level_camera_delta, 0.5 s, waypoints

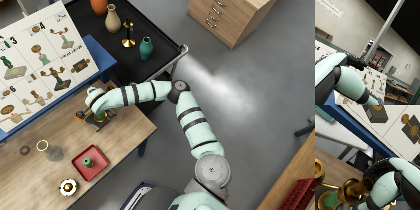R -182 873 401, 0 100 -1, -40 0 91, 64, tips 12 1 105, 20 78 106, 6 77 105. L -345 518 -56, 62 6 78, 75 27 -61, 81, tips 13 10 103, 18 -89 104, 3 -89 105. Base. Camera 1952, 10 91 41, 99 -11 0

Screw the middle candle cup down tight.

R503464498505494503501t500501500i500500500m500501500 L500500500 B500500500
